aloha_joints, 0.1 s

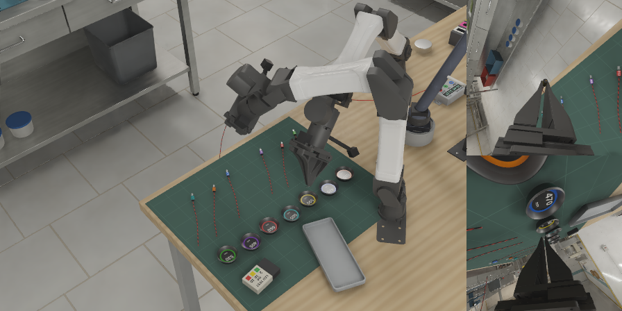R joints 69 44 71 19 94 26, 272 264 44, 33 65 -69, -71 65 27, 4. L joints 9 3 106 29 76 95, 478 144 174, 59 -35 -73, -77 4 -64, 7. Camera 174 1336 1187, 19 -69 -69, -98 -20 -7
[0.165, 0.050, 1.856, 0.514, 1.318, 1.658, 0.09, 1.200, 0.776, 1.233, 0.323, 1.640, 0.452, 0.05]

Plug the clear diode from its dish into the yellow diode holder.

[0.142, 0.029, 1.917, 0.403, 1.240, 1.664, 0.05, 1.146, 0.675, 1.424, 0.164, 1.537, 0.515, 0.02]
